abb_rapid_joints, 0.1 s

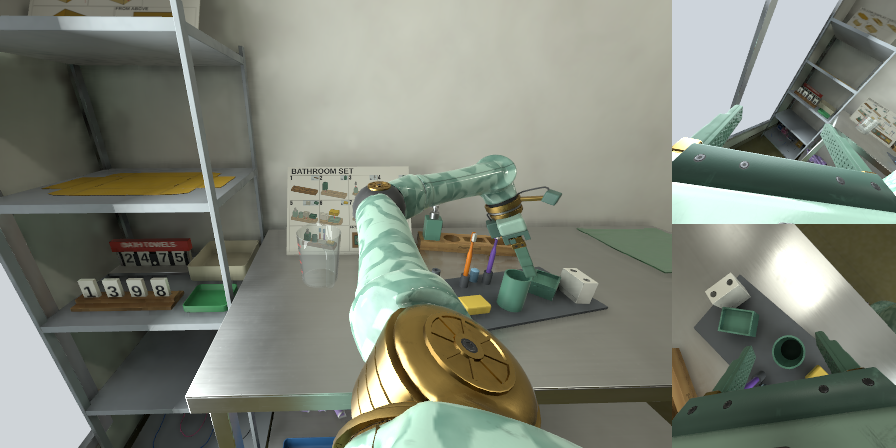R joints 117 69 71 74 39 88 20, -153 -718 133, -48 7 -87, 15 99 0, 85. L joints -18 38 62 130 -83 78 -47, 364 381 193, 74 -66 -12, -62 -74 26, 110. Torso joints 273. Base. Head -75 23. Camera 117 -89 445, 24 -89 -38, -96 -26 0
T_ROB_R: MoveAbsJ [116.9,68.9,70.6,74.3,38.7,88.3,20.4], vmax, fine, tool0;
T_ROB_R: g_MoveTo 84.6;
T_ROB_L: MoveAbsJ [-17.9,38.2,61.5,130.3,-82.8,78.4,-47.4], vmax, fine, tool0;
T_ROB_L: g_MoveTo 110.0;
Set_torso [273.4];
Set_base [0.0,0.0,0.0];
Set_head [-74.7,22.6];

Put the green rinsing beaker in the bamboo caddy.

T_ROB_R: MoveAbsJ [115.5,68.0,76.9,76.1,39.6,82.6,23.6], vmax, fine, tool0;
Set_base [0.2,0.1,0.0];
